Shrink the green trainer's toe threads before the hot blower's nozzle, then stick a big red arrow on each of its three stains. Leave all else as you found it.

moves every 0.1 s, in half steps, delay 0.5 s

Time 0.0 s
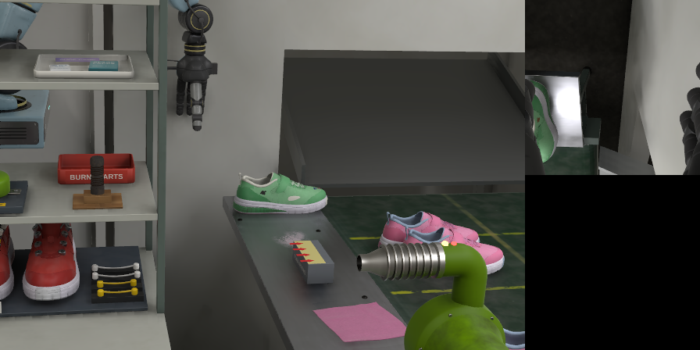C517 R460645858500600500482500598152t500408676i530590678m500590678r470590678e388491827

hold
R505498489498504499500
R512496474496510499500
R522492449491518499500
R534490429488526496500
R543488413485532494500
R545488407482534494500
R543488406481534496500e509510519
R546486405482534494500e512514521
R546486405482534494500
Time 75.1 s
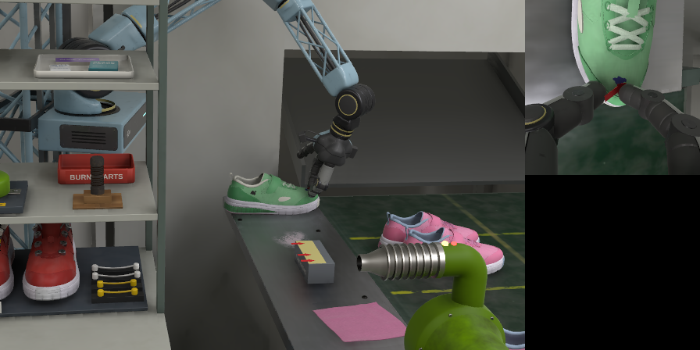C517 R545681816468591525494472596012t500481676i530625657m500517678r470623659e494535833

hold
hold
hold
R502496501
R500494503
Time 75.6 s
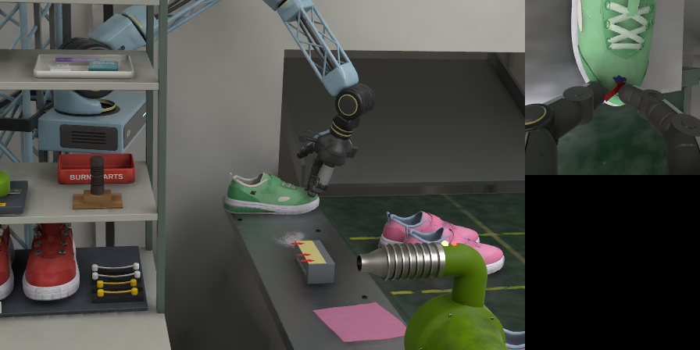C517 R545681816468591525494472596012t500482676i530625657m500516678r470623659e494535833

R498494503
R494494501
R493496500
R491496499
R491498499
R493496500
R496498499
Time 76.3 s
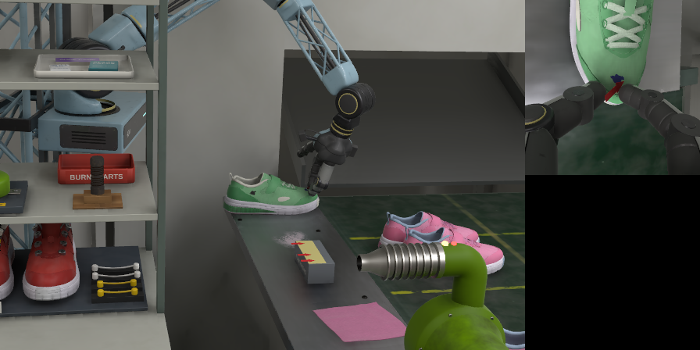C517 R545680817468591525494472596012t500482676i530625657m500516678r470623659e494535833

hold
hold
hold
hold
R499496502
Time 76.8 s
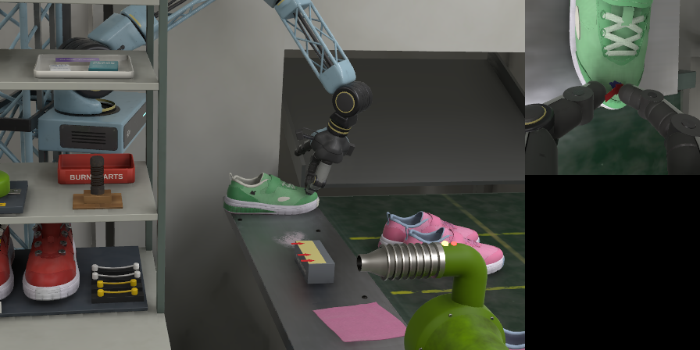C517 R543679817468591525494472596012t500482676i530625657m500516678r470623659e492533833

R496492505
R495490506
R494490505
R495492506
R496492505
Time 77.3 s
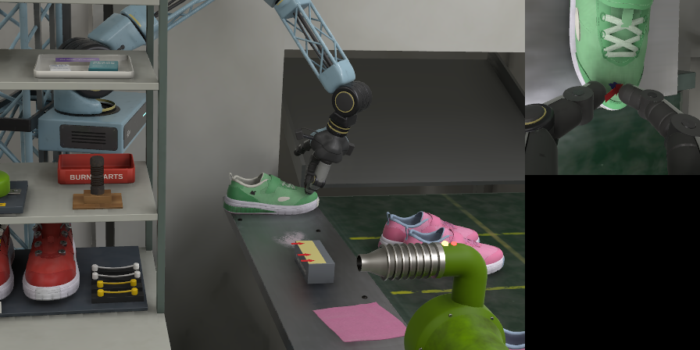C517 R543679816468591525494472596012t500482676i530625657m500516678r470623659e492533833

R499488502
R502484497500498500500t500502500m500498500r500502498
R504484498503494500500m500497499
R503486500504486501500t500504498i500496503m500493497r500500499
R503488500507476500500t500502500i500500501m500498500r500502498
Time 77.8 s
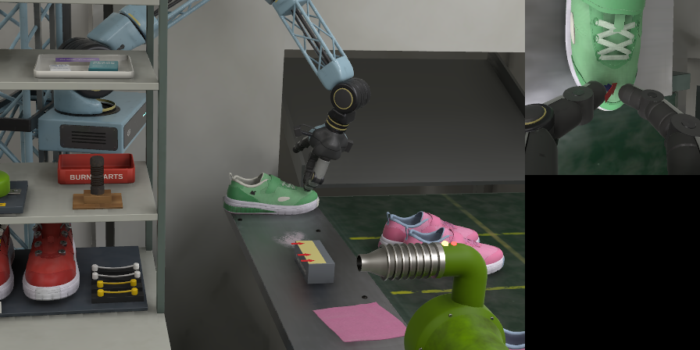C517 R542677818468591525494472596012t500482676i530625657m500516678r470623659e491531834

R502486501510466500500t500502499i500499501m500497499
R502490501513464499500t500504499i500496503m500495498r500501499
R503498500512464501500t500499500i500501499m500501500r500504496
R504502501513464502500t500501500i500500501m500498500r500503497
R503502502513462502500t500503499i500496503m500495499r500501499
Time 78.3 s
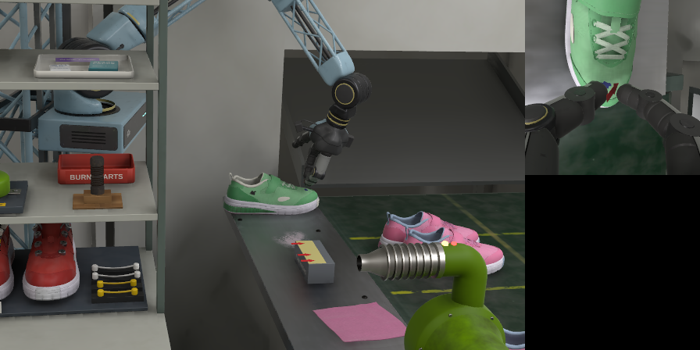C517 R542674818467591525490470595007t500483676i530624657m500513677r470622660e490529833

R504500501513462499500t500506498i500492506m500491497r500496503
R503500500513464499500i500492506r500494505
R503502502512464501500t500504499i500492506m500496499r500494505e511508485
R502502501512462501500t500502500i500492505m500499500
R503502502513462499500t500501500i500492505m500500501r500500499
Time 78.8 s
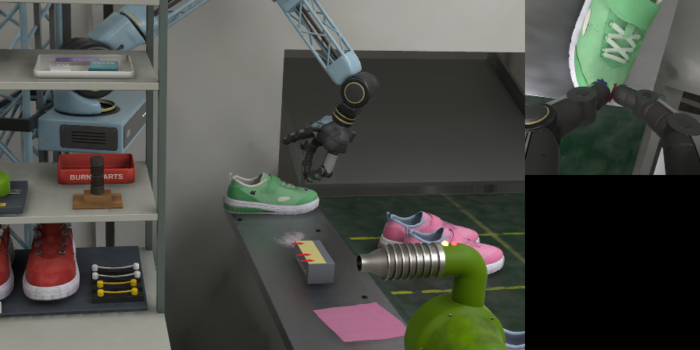C517 R543672818459588522462461584002t500485675i530623658m500511677r470619662e492531830

R503500502513464499500t500499500i500494504m500501500r500504497
R503502502512464501500t500499500i500501500m500501500r500507495
R502500501512464501500i500505497r500509493e505514514
R502502501512464501500i500508495m500501501r500509493e500520527
R503502502513462499500i500508495r500507494e497522538
